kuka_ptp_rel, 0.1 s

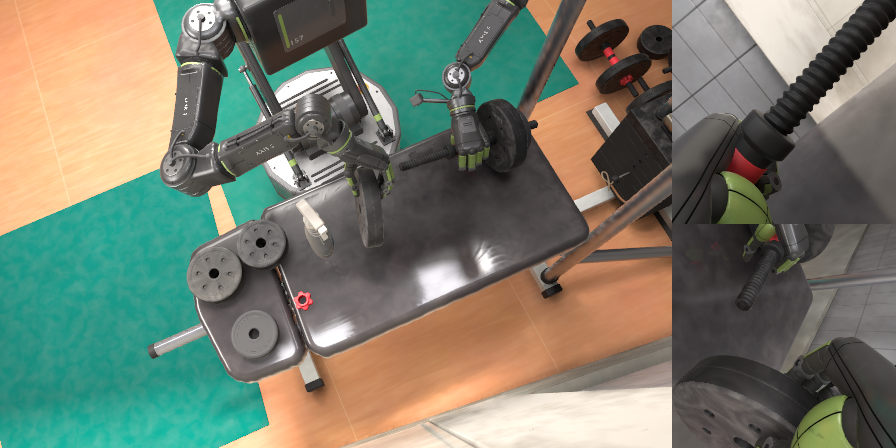R joints 85 36 -66 112 68 -81 -16, 503 -82 214, 48 -27 -83, 23 96 -18, 29, tips 17 21 125, 21 66 125, 3 65 126, -13 63 122, -26 62 109. L joints 80 59 -112 121 -17 -45 105, 521 160 52, 52 -20 -83, -79 25 -56, 17, tips 9 -6 126, 20 -38 68, 6 -37 70, -8 -27 68, -19 -29 69. Torso joints 214. Base. Camera 892 -251 1268, -32 6 -95, 47 88 -10

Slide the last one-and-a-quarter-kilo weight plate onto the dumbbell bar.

R: GRIP(14.7)
L: PTP_REL {A1 -0.10, A2 0.14, A3 0.22, A4 -0.03, A5 0.40, A6 0.42, A7 -0.74}
L: GRIP(17.9)
